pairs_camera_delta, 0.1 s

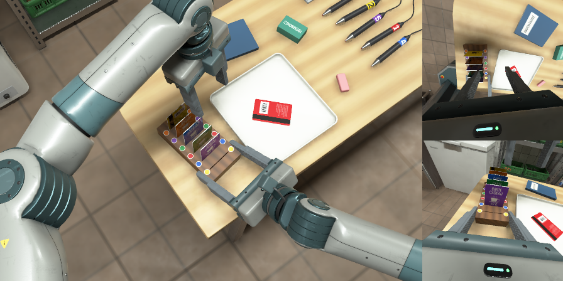R 18 45 956, -60 -38 70, 71 -66 25, 88. L -3 -91 887, 15 40 90, 58 -77 25, 74. Camera 936, 0 -35 -94

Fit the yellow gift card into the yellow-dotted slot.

R: position x=+0 y=+0 z=+0 rotation rx=-0.1 ry=+0.0 rz=+0.0 grip=-6 | L: position x=-51 y=+12 z=-2 rotation rx=+2.9 ry=-3.6 rz=+8.8
